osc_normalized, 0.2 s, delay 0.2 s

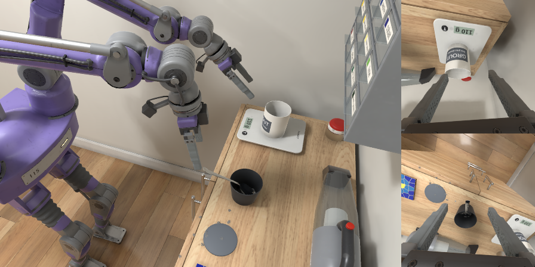R 559 9 991, 15 5 -99, -31 95 0, 80. L 614 341 973, 64 17 -75, -27 96 -1, 80. Camera 725 -440 1527, -24 67 -70, 94 34 0

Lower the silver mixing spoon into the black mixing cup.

done
